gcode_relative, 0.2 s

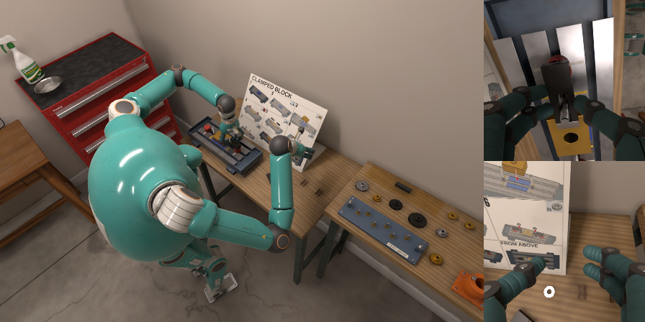R 549 -167 175, 64 21 -74, 32 -95 0, 41, tips 0 -30 145, 12 29 146, -12 29 147. L 383 113 103, 0 9 -100, -100 4 1, 23, tips 0 19 145, 12 -25 146, -12 -19 146. Base. Camera 5 -710 1066, 28 56 -78, 82 -56 -11

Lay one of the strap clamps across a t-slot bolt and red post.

T1 G91 G1 X0.0 Y0.0 Z0.0 A0.0 B0.0 C0.0 S42.0
T2 G91 G1 X-0.2 Y0.1 Z-2.2 A0.0 B0.0 C0.0 S25.3
T2 M100 (thumb) 0.0 18.7 6.8
T2 M100 (index) 0.0 -11.3 2.5
T2 M100 (middle) 0.0 -19.4 7.3
